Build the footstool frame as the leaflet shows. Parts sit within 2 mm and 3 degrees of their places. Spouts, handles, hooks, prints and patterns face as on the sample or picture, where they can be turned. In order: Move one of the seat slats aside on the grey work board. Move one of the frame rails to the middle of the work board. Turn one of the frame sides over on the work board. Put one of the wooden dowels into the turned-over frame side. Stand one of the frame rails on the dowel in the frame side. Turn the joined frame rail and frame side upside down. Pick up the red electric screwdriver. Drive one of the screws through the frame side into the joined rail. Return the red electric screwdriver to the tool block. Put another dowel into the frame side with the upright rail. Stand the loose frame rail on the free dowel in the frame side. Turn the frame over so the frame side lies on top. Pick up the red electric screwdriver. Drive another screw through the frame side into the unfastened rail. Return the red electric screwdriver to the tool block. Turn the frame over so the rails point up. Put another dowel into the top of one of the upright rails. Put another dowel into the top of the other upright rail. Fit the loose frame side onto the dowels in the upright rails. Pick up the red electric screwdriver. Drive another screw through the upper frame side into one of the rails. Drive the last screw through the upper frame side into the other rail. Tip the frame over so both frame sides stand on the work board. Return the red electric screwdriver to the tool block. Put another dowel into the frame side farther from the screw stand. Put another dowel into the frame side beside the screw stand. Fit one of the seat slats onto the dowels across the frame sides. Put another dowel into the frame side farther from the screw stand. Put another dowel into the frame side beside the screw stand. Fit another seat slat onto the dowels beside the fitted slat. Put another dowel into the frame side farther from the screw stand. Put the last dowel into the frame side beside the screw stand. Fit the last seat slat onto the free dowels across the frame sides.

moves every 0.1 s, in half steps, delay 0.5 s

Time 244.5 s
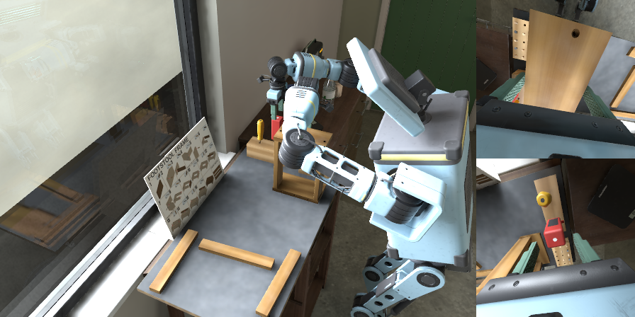C539 R531750634502600497544502590067e606707640 L553743581501600502456502410110e536699506

hold
L500498500
hold
hold
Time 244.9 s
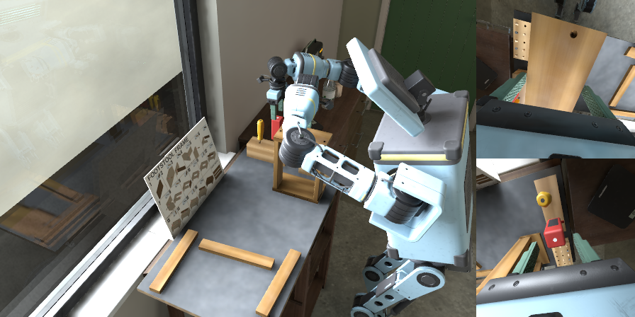C539 R531749634502600497544502590067e606707640 L553740581501600501456502410110e536698506

R501510498499500502500
R502524496500500504500
R502544496
R502558496
R501572498
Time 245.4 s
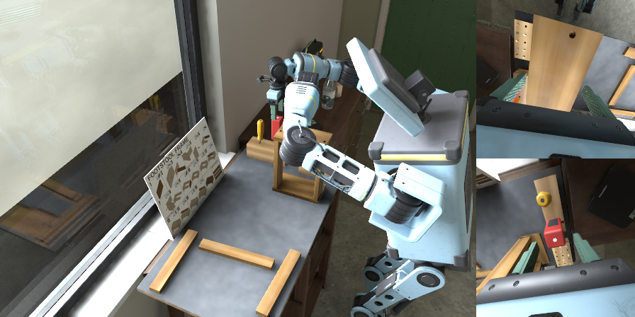C539 R531750634502600497544502590067e606707640 L553738581501600501456502410110e537697506

R501572498e502530505
R501560498e501522503
R501540498
R501522498
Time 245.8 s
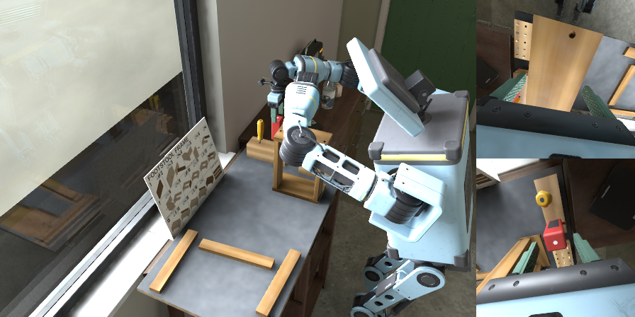C539 R531755633500600497544502590067e607709642 L553738581501600501456502410110e537697506

hold
hold
R500500500500500500460
R500500500500500500460
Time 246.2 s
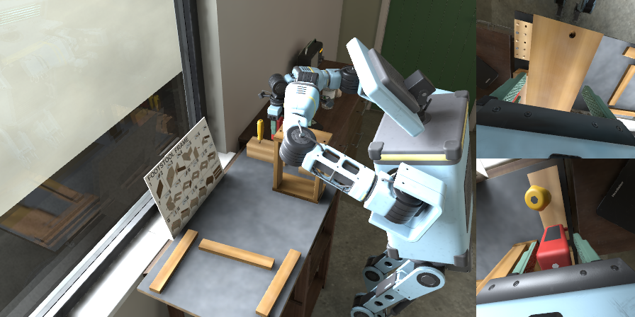C539 R531769633500600497544502590067e608716643 L553738581501600501456502410110e537697506

R500500500500500500460
R500500500500500500460
R500500500500500500460
R500500500500500500490
R500500500500500500490
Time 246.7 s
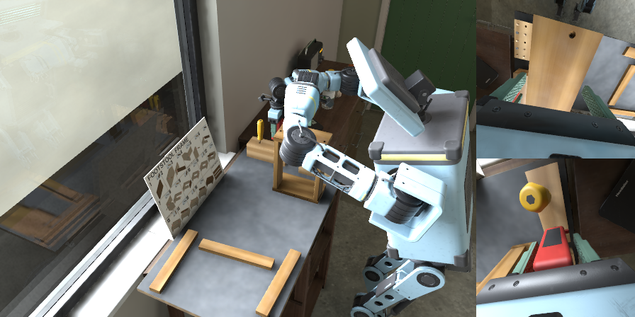C539 R531772633500600497544502590067e608717643 L553738581501600501456502410110e537697506

R500500500500500500490
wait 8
R498488499 L500488500
R500474500 L500476500503496499500
R500452500 L498468495509480495500
R500436500 L496468489513466490460
R498424499 L493474486519454486460e479494454
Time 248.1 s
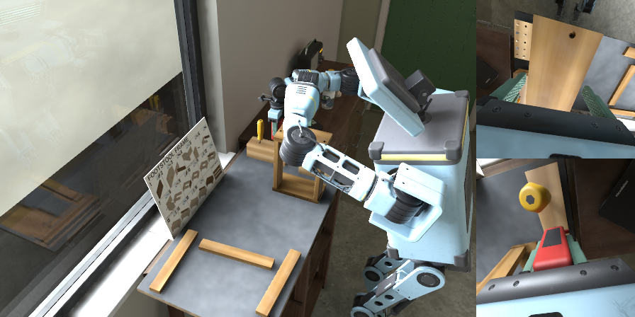C539 R531772633500600497544502590042e608717643 L553738581501600501456502410110e537697506

R503424497 L493486486521446483460e474502440
R518438493 L492494483520444478460e472512440
R539460486 L493500486520446474461e472522440
R567474477e551484538 L493504486519446471500
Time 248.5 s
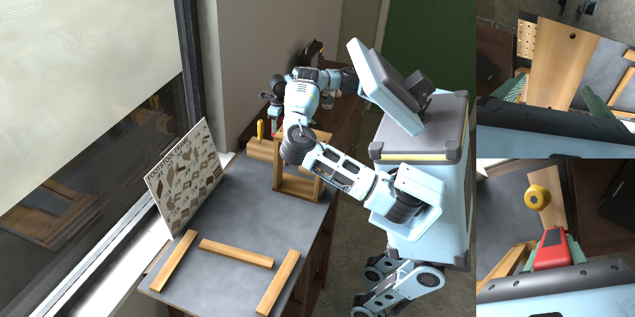C539 R531767633500600497544502590042e608715643 L552734581502600504462505408110e536695505

R586484468e568488545 L493506486517446470500
R597490464502500501500e573492543 L494504484516446468500
R601500463 L494508484513448464500
R600502461 L492508483512452462500
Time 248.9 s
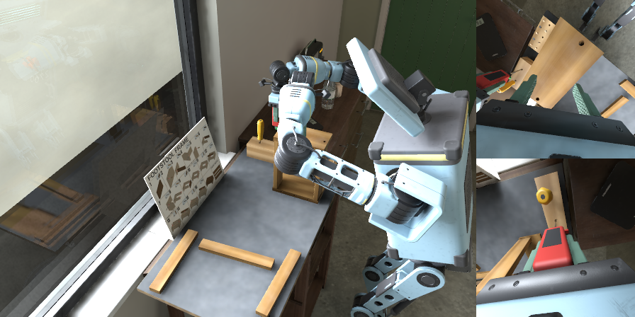C539 R533752632500600497544502590042e609708643 L551730578510597520500521402064e531696493

R600508461 L492514483511452459500
R598508464500500500500 L492512483511454459500
R597512464e563504521 L492510483510456456500
R582522468500500500500e552506516 L494512484507458453500
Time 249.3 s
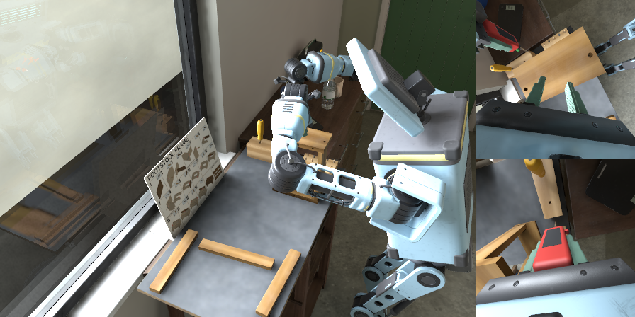C539 R549748626499600499544502590042e622706652 L549731574519590539544528414039e526701480

R561528476e537506510 L494512484508460451500
R537530486e525514509 L491514485507462449500
R514520493e511512505 L491508485505464448500
R505514498e502506501 L492512483504466445500
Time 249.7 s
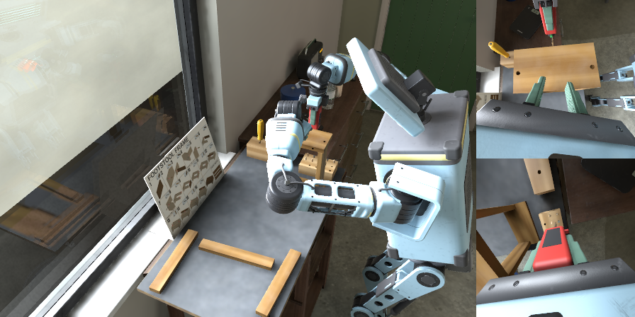C539 R571749618498600499544501590042e637708659 L547733571527579555578516439039e524710467

L492512483504470445500
L494512484503472443500e515536456
L493510486503474443500e515534461
L495510487503478443500e515538465
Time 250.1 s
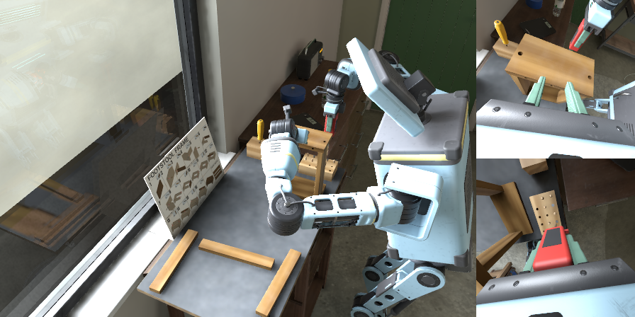C539 R585755613498600500544501590042e645709661 L546735567535563569593487466039e524719455

L495512487502480440500e515544471
L494508489501484437500e517544477
L495510491501486437500e517546481
L498508495501488437500e518546488
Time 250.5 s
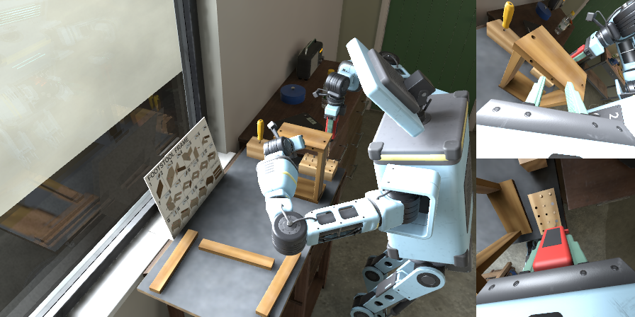C539 R585756612498600499544501590042e646710661 L544738564540546580585449487039e527727445

L501512498501492437500e519556495
L503506508500496445500e518564508
L508508517500498454500e517566521
L512504523500500470500e512548523
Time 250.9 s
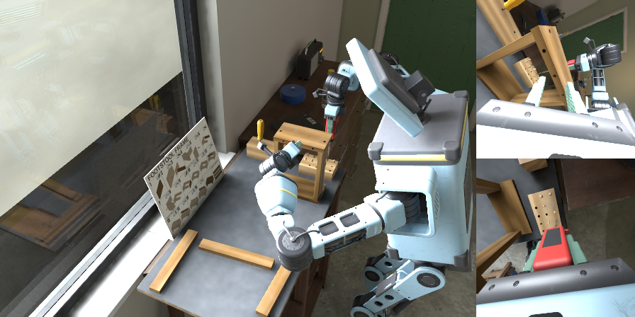C539 R585757612498600499544501590042e646710661 L543740561543526586555417497039e530736438

L513502521501500487500e504526521
L508500512500500496500e502510512
hold
L500498500
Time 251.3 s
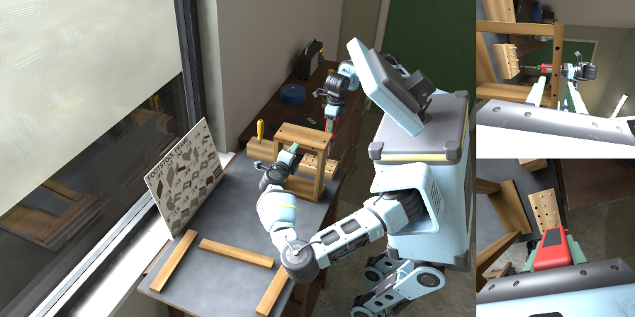C539 R585757612498600499544501590042e646710661 L542742561545506589513401499039e534747437

hold
R500500500 L501500503
R501508503 L502500510500498500500
R503518503 L506500520500496500500
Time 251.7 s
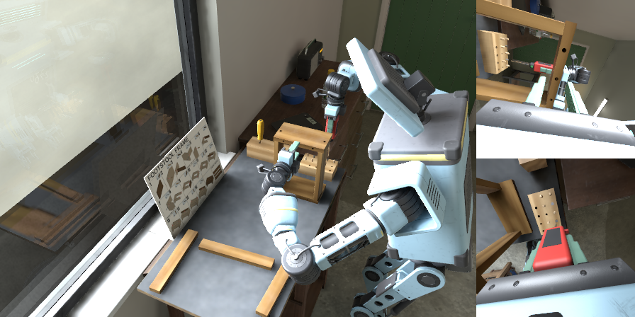C539 R585757612498600499544501590042e646710661 L544743565545499589499400499039e535754441

R501520503 L515500535
R499516502 L523498547
R500510500 L525500552
R502510501 L522500549
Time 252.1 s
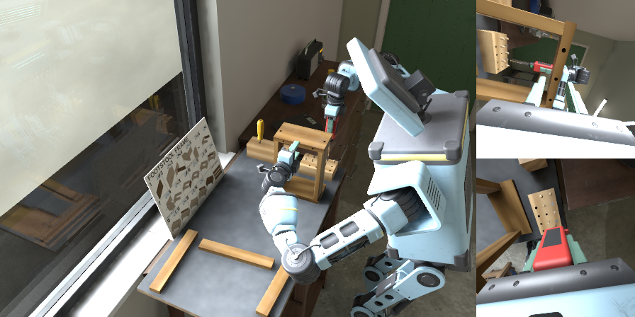C539 R585757612498600499544501590042e646710661 L544742565545499589499400499039e535754441

L518500538
R502502501 L513500525
L505500513e492488509
Le493488501
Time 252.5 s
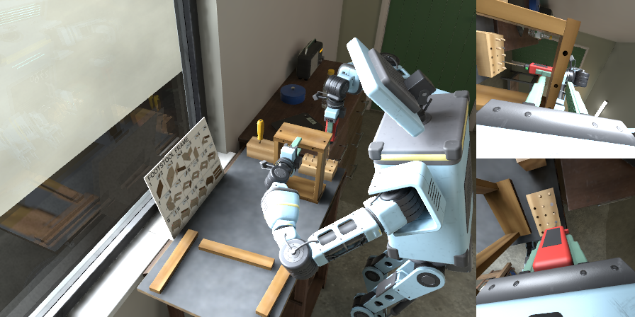C539 R585760613498600499544501590042e646712662 L548742572543499590499400499039e534754447

hold
L501500498500500500460
hold
L500500500
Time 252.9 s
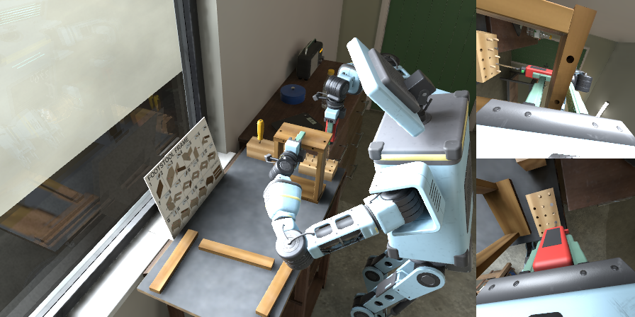C539 R585761613498600499544501590042e647712662 L552742580543499590498400499039e532755455

hold
L499500502500500500500
hold
hold
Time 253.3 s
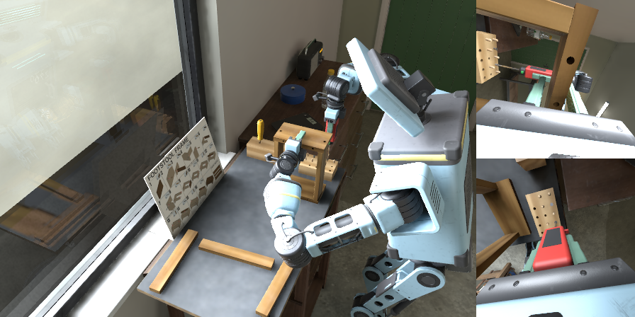C539 R585761613498600499544501590042e647712662 L552742581543499590499400499033e531753455

R500492500
R500480500
R497462501 L500500500
R498444499
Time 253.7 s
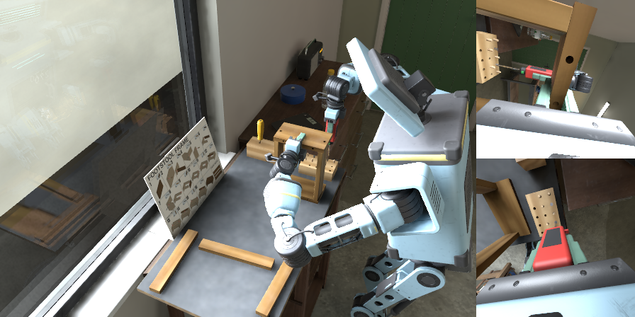C539 R585761613498600499544501590042e647712662 L552742581543499590499400500018e531752455

R500424500
R500412500
R500408500e493456491
R498408499e491456490
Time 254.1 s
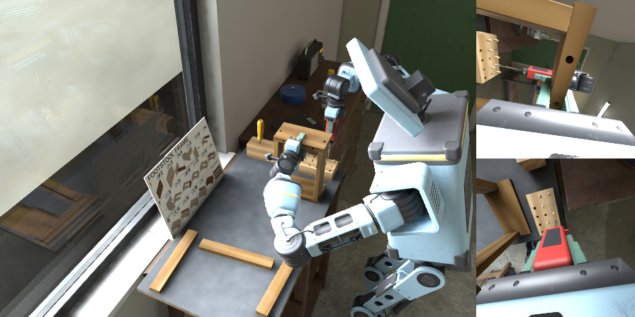C539 R586758613499600499544501590042e646712662 L552742581543499590499400500018e531752455

R498420499e491462490
R500440500e491470490
R499456502e497474492
R499472502e501478494
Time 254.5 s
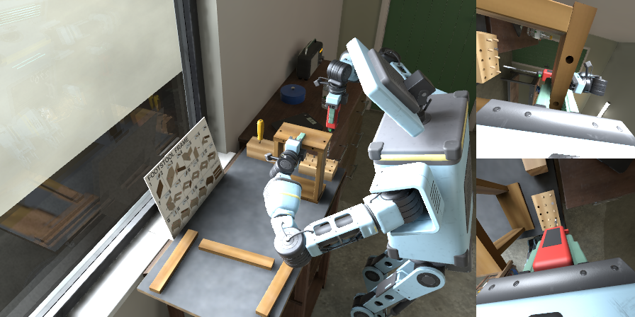C539 R586741613498600499544502590042e645706661 L552742581543499590499400500018e531752455

R500486500
hold
hold
L499500502
